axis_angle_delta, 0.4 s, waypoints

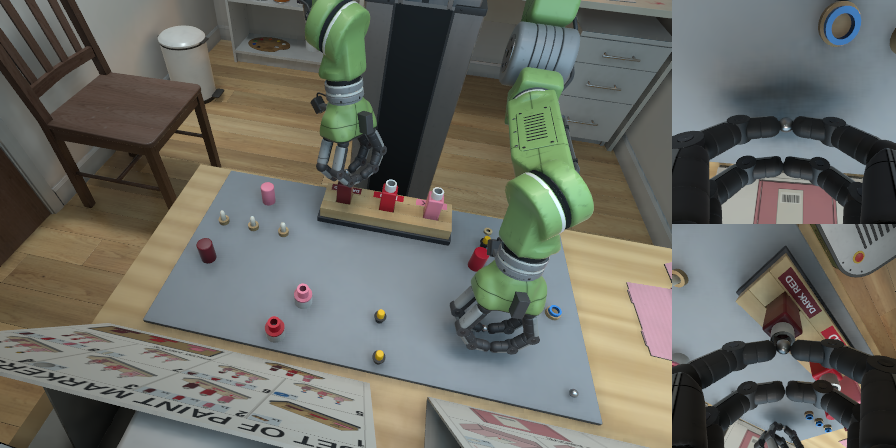R 394 -67 852, 16 20 -97, -80 60 0, 10, tips 19 -13 131, 18 13 131, -18 9 129, -18 -8 129. L 614 184 771, 26 3 -96, -11 99 0, 8, tips 19 13 130, 18 -11 130, -18 -8 129, -18 7 129. Base. Camera 913 -11 1326, -65 -11 -76, -21 98 4

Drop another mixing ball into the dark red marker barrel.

right position: 0.2 -0.9 1.4; rotation: 0.38 -0.92 -0.07 0.1; gripper: 2.1; thumb: 0.0 -0.6 0.0; index: 0.0 0.6 0.0; middle: 0.0 0.9 0.1; ring: 0.0 -1.0 0.1
left position: -7.6 -7.1 3.5; rotation: 0.00 0.00 -1.00 15.3; gripper: 0.0; thumb: 0.0 -0.4 -0.2; index: 0.0 0.5 -0.2; middle: 0.0 0.2 -0.1; ring: 0.0 -0.2 -0.1
base: 0.0 0.0 0.0
